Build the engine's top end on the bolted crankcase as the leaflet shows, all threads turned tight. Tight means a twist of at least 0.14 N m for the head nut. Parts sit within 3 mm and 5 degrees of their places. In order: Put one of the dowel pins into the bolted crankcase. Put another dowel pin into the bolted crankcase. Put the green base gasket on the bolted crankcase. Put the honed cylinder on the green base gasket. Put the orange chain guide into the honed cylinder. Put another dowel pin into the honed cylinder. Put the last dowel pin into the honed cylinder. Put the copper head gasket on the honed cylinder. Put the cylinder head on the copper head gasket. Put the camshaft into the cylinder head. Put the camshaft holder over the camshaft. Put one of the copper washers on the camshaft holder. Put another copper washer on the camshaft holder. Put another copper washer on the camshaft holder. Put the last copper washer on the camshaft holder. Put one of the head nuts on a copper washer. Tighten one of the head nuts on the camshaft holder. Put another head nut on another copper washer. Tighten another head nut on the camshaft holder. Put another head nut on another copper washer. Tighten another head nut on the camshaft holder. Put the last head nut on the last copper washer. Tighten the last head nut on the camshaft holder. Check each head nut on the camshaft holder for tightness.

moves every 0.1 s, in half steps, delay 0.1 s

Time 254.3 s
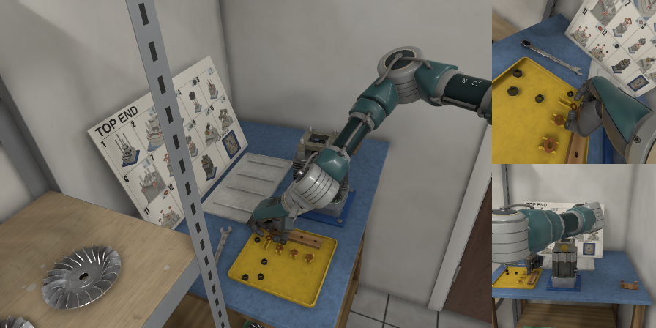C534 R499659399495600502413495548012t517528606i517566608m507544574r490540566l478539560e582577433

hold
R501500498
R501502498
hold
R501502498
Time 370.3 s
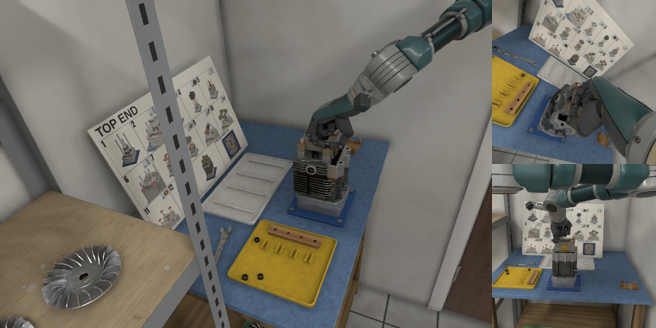C534 R537610420495600501415496553000t518535606i519556608m506545562r490542556l478542551e630540444

R505496503506604499500e386506491
R506496502504580498500
R507494500504554498500
R507494500503530499500
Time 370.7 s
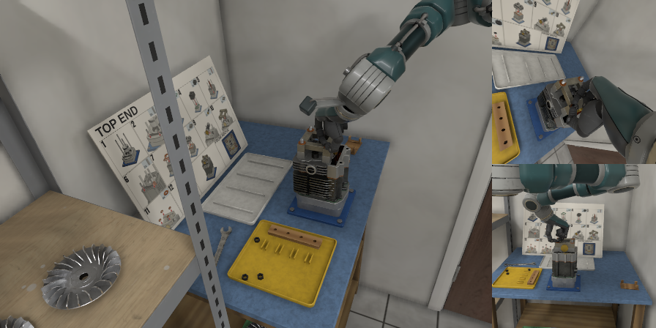C534 R537610420498600504476496597000t518535606i519556608m506545562r490542556l478542551e607541442

hold
hold
hold
R507496500502496497500i501492494r500501500
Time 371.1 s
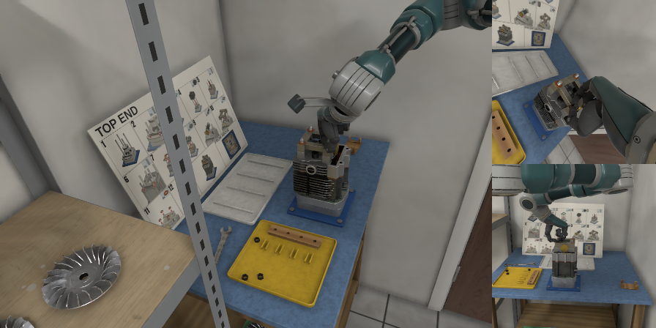C534 R537610420499600504494495600000t519535606i519556608m506545562r490542556l478542551e603542442

R506496502501488498500t500504499i501496498
R508496503501470498500t500499500i501500500r500499500
R506496502503452499500t500499500i500501500r500499500e550488512
R505498503501430498500t499499499i499502499
